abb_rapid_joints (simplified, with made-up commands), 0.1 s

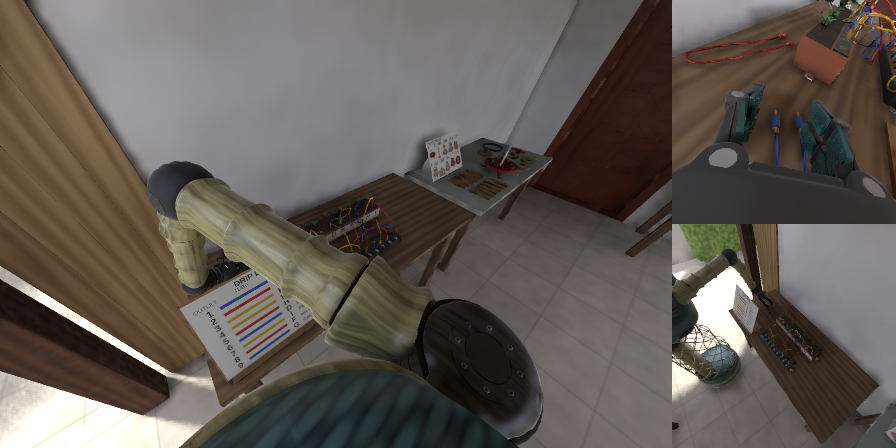R joints 101 -11 7 80 -79 -68 -23, 812 -234 70, 17 -86 -49, -98 -19 0, 60. Torso joints 802. Base. Head -45 42. Camera 109 -60 858, 52 -53 -67, -71 -70 0
MoveAbsJ [101.4,-11.3,7.0,79.8,-79.3,-67.6,-23.2], v10, fine, tool0;
g_MoveTo 59.8;
Set_torso [802.2];
Set_base [0.0,0.0,0.0];
Set_head [-45.4,41.7];

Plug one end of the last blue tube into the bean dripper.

MoveAbsJ [101.6,-11.2,7.0,80.0,-79.4,-67.4,-23.1], v10, fine, tool0;
Set_base [-0.1,0.0,0.0];
Set_head [-45.3,41.7];
